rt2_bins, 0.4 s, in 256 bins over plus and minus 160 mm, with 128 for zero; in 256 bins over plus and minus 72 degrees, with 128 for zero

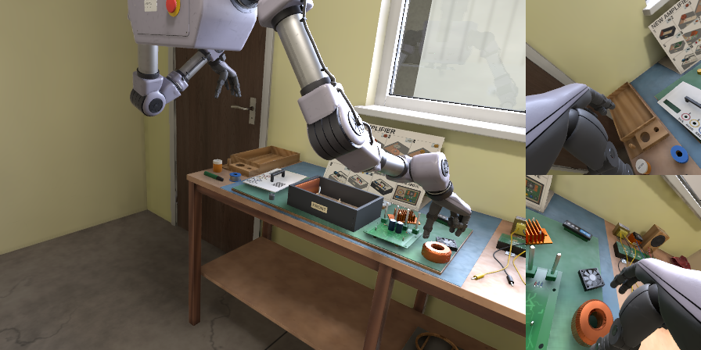R 413 -572 93, 0 0 -100, 87 -50 0, 86, tips 15 -4 125, 25 97 125, 5 97 125, -11 40 66, -27 37 60. L 440 320 353, 0 0 -100, -100 0 0, 96, tips 15 12 123, 26 -105 124, 5 -106 125, -16 -106 122, -40 -102 103. Base. Camera -609 -769 536, 73 60 -32, 66 -75 7

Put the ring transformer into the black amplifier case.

0 128 128 116 128 128 114 27 128 128 128 128 128 128 128 128 128 128 128 128 128 128 128 128 128 128 128 128 128 0 128 128 128 128 128 128 128 128 128 128 128 128 128 128 128 128 128 128
